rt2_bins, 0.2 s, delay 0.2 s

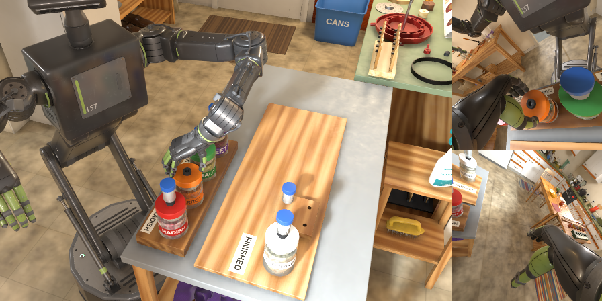R 359 -352 280, 0 0 -100, 100 0 0, 96, tips 15 -12 123, 21 106 124, 4 106 125, -13 107 122, -28 104 102. L 408 54 158, 0 0 -100, 68 73 0, 60, tips 15 -9 124, 21 -85 126, 4 -83 125, -12 -85 122, -26 -83 111. Base. Camera 1112 -414 991, -56 48 -68, 65 76 0

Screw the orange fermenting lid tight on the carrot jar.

0 128 128 128 128 128 128 0 128 128 128 128 128 128 128 128 128 128 128 128 128 128 128 127 128 128 127 128 198 136 129 125 127 128 131 127 128 130 127 128 128 128 128 128 128 128 128 128
